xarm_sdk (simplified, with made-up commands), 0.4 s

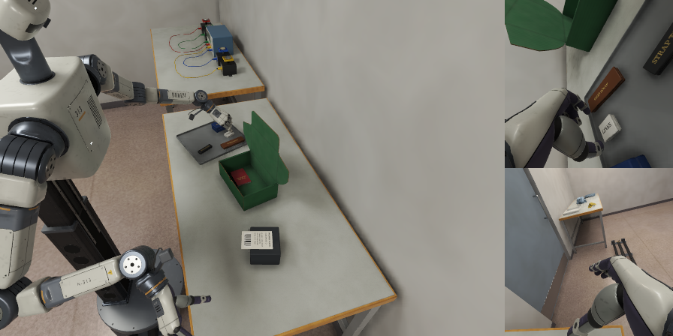R 439 -495 1045, 77 -7 -64, -9 -100 0, 96, tips 15 -12 123, 21 106 124, 4 106 125, -13 107 122, -28 104 102. L 524 568 863, 41 31 -86, -59 81 0, 34, tips 15 -13 125, 15 -81 126, 7 -43 74, -9 -40 66, -21 -39 60. Base. Camera 529 -755 1807, 7 72 -69, 99 -10 0
right.set_servo_cartesian([438.7, -494.6, 1045.2, -179.9, -50.2, -5.1])
right.set_gripper_position(850)
right.move_thumb(15.0, -12.1, 123.1)
right.move_index(21.1, 105.7, 124.2)
right.move_middle(4.0, 106.3, 125.3)
right.move_ring(-12.5, 106.7, 121.6)
right.move_little(-28.1, 104.4, 102.2)
left.set_servo_cartesian([524.3, 568.1, 862.7, 179.9, 31.0, -143.7])
left.set_gripper_position(298)
left.move_thumb(15.1, -13.3, 124.5)
left.move_index(15.1, -80.5, 125.6)
left.move_middle(6.5, -43.4, 74.2)
left.move_ring(-9.5, -40.1, 65.9)
left.move_little(-20.9, -38.8, 59.6)
base.move(0.0, 0.0, 0.0)

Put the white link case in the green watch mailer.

right.set_servo_cartesian([438.9, -494.5, 1045.1, -179.9, -50.2, -5.1])
right.move_thumb(14.9, -12.0, 123.1)
right.move_ring(-12.6, 106.7, 121.6)
left.set_servo_cartesian([528.3, 573.9, 837.5, 179.8, 31.0, -144.3])
left.set_gripper_position(296)
left.move_thumb(15.2, -13.1, 124.5)
left.move_index(15.1, -80.5, 125.7)
left.move_middle(6.6, -43.7, 74.5)
left.move_ring(-9.6, -40.1, 66.1)
left.move_little(-21.5, -38.9, 59.6)
base.move(0.0, -0.2, 0.0)
